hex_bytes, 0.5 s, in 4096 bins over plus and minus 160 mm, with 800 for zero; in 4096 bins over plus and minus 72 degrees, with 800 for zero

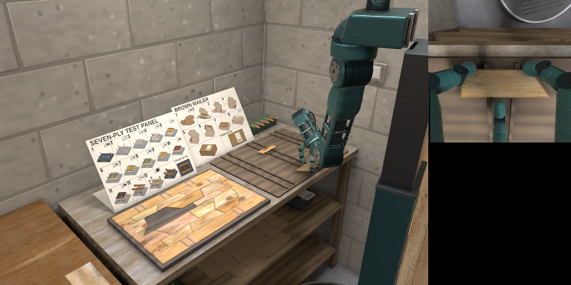R 418 830 1459, 0 100 -1, -97 0 -23, 72, tips 0 -44 152, 38 22 153, -39 22 152. Base. Camera 867, -1 44 90, 100 3 0

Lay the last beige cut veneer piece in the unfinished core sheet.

7FF7FD819800800800A138008838007827BC8008747BB801800800800
